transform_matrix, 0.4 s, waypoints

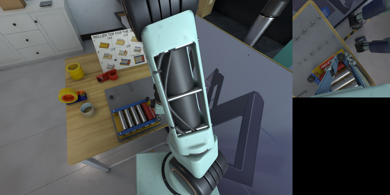R 327 41 80, 1 0 -100, -100 5 -1, 26. Camera -6 132 734, 59 -3 -80, -6 -100 0
matrix: -0.050 -0.999 0.005 0.327 -0.999 0.050 0.000 0.041 0.000 -0.005 -1.000 0.080; gripper: 0.026

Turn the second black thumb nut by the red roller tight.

matrix: -0.145 -0.989 0.004 0.327 -0.989 0.145 -0.010 0.037 0.010 -0.006 -1.000 0.080; gripper: 0.000
